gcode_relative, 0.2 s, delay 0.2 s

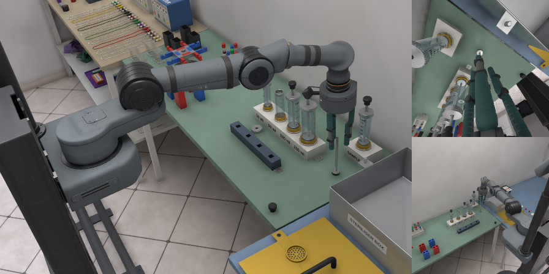R 737 -118 137, 5 2 -100, -27 -96 -3, 39. Base. Camera -49 -982 1069, 31 73 -60, 87 -48 -13

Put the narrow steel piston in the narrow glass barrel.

G91 G1 X-0.3 Y-0.1 Z-0.1 A0.0 B0.1 C-0.5 S0.2
